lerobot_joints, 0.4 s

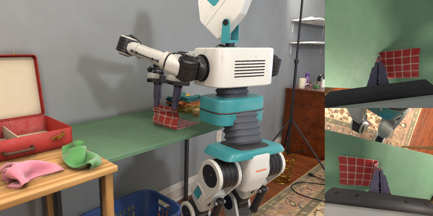R joints 101 -9 -91 98 -85 79 -93, 295 158 121, 5 14 -99, -34 93 12, 3. L joints 113 37 -114 103 -71 87 79, 424 199 120, -11 11 -99, 32 -94 -15, 3. Torso joints 316. Base. Camera -975 870 421, 87 -44 -20, -45 -89 0
{"right_j1.pos": 100.5, "right_j2.pos": -9.2, "right_j3.pos": -91.1, "right_j4.pos": 97.5, "right_j5.pos": -85.1, "right_j6.pos": 78.8, "right_j7.pos": -92.6, "right_grip.pos": 2, "left_j1.pos": 113.2, "left_j2.pos": 37.4, "left_j3.pos": -113.5, "left_j4.pos": 102.9, "left_j5.pos": -71.4, "left_j6.pos": 86.6, "left_j7.pos": 78.8, "left_grip.pos": 2, "t1.pos": 315.8, "forward.pos": 0.0, "left.pos": 0.0, "turn_left.pos": 0.0}

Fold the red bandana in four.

{"right_j1.pos": 99.4, "right_j2.pos": -3.2, "right_j3.pos": -91.1, "right_j4.pos": 102.6, "right_j5.pos": -86.1, "right_j6.pos": 76.9, "right_j7.pos": -93.3, "right_grip.pos": 0, "left_j1.pos": 112.2, "left_j2.pos": 31.7, "left_j3.pos": -113.1, "left_j4.pos": 99.2, "left_j5.pos": -70.7, "left_j6.pos": 87.6, "left_j7.pos": 80.7, "left_grip.pos": 1, "t1.pos": 315.8, "forward.pos": 0.0, "left.pos": 0.0, "turn_left.pos": 0.0}
